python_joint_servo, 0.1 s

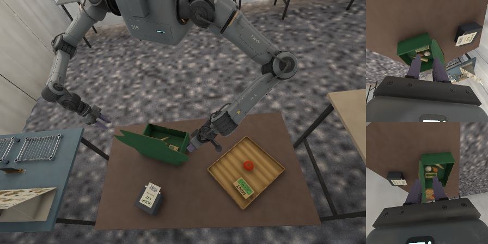R joints 45 46 -58 92 -77 -7 19, 442 -196 319, -8 41 -91, -97 -24 -2, 30. L joints 0 62 -28 109 -55 -14 -6, 358 287 270, 17 -43 -89, 92 -26 30, 32. Torso joints 750. Base. Camera 656 518 1107, -41 -34 -84, -44 89 -14
right.servo_j([0.785, 0.804, -1.019, 1.603, -1.339, -0.119, 0.327])
right.gripper.move(0.030)
left.servo_j([0.000, 1.084, -0.483, 1.900, -0.952, -0.237, -0.111])
left.gripper.move(0.032)
torso.move(0.750)
base.move(0.000, 0.000, 0.000)

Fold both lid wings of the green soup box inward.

right.servo_j([0.817, 0.781, -1.093, 1.526, -1.254, -0.075, 0.359])
left.servo_j([0.055, 1.064, -0.460, 1.823, -1.045, -0.144, 0.022])
